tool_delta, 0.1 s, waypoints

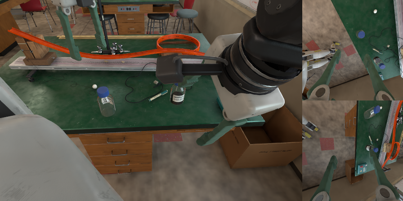R 92 241 224, -12 89 43, -23 -45 86, 110. L -182 218 448, 0 100 -1, 55 1 83, 80. Camera 586, 0 69 72, 100 0 0

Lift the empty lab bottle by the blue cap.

R505506537484502519500 L506508520499501546500
